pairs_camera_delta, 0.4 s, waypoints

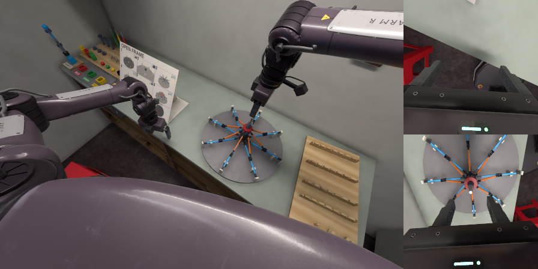R 207 -99 567, 0 50 87, -59 70 -40, 60. L -220 -3 760, 0 51 86, 96 23 -13, 110. Base. Camera 1482, 0 -50 -86

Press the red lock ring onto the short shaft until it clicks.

done
